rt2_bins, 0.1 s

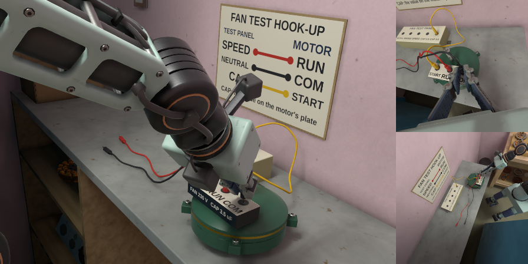R 309 -275 137, 67 -21 -71, -30 -95 0, 11. Base. Camera -208 -305 429, 91 18 -38, 21 -98 5

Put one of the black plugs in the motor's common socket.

0 128 129 125 129 129 128 255 128 128 128
